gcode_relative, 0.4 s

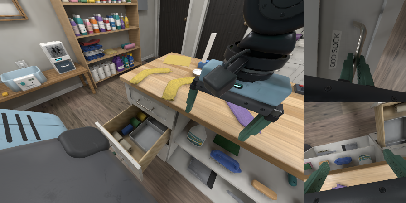R 430 45 982, 0 0 -100, 0 100 0, 110. L 267 399 516, 87 0 -49, -49 0 -87, 10. Base. Head 40 42. Camera 218 54 1180, 57 48 -67, 64 -77 0

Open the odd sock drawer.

T2 G91 G1 X-41.9 Y1.1 Z0.0 A0.0 B0.0 C0.0 S0.5
